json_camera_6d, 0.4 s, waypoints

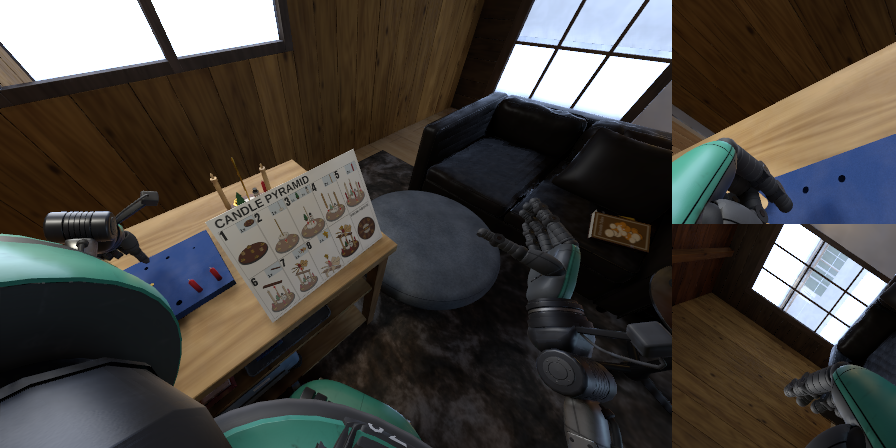R 299 -7 383, -47 -74 48, 88 -42 21, 96, tips 15 -12 123, 21 106 124, 4 106 125, -13 107 122, -28 104 102. L -484 77 553, 0 64 77, 84 42 -35, 12, tips 15 -27 124, 15 -66 126, 6 -43 74, -10 -40 66, -22 -40 59. Base. Head 22 43. Camera 594, -3 -67 -74
{"right": {"position": [0.299, -0.007, 0.383], "rotation": [-0.048, -0.520, -0.853, 0.882, -0.422, 0.208], "gripper": 0.096, "thumb": [0.015, -0.012, 0.123], "index": [0.021, 0.106, 0.124], "middle": [0.004, 0.106, 0.125], "ring": [-0.013, 0.107, 0.122], "little": [-0.028, 0.104, 0.102]}, "left": {"position": [-0.484, 0.077, 0.553], "rotation": [0.547, -0.641, 0.539, 0.837, 0.419, -0.351], "gripper": 0.012, "thumb": [0.015, -0.027, 0.124], "index": [0.015, -0.066, 0.126], "middle": [0.006, -0.043, 0.074], "ring": [-0.010, -0.040, 0.066], "little": [-0.022, -0.040, 0.059]}, "base": [0.000, 0.000, 0.000], "head": [0.384, 0.749]}

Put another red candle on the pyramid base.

{"right": {"position": [0.299, -0.007, 0.383], "rotation": [-0.048, -0.521, -0.852, 0.882, -0.422, 0.208], "gripper": 0.096, "thumb": [0.015, -0.012, 0.123], "index": [0.021, 0.106, 0.124], "middle": [0.004, 0.106, 0.125], "ring": [-0.013, 0.107, 0.122], "little": [-0.028, 0.104, 0.102]}, "left": {"position": [-0.427, 0.109, 0.545], "rotation": [0.826, -0.539, 0.165, 0.520, 0.616, -0.591], "gripper": 0.012, "thumb": [0.015, -0.027, 0.124], "index": [0.015, -0.066, 0.126], "middle": [0.006, -0.043, 0.074], "ring": [-0.010, -0.040, 0.066], "little": [-0.022, -0.040, 0.059]}, "base": [0.000, 0.000, 0.000], "head": [0.384, 0.749]}
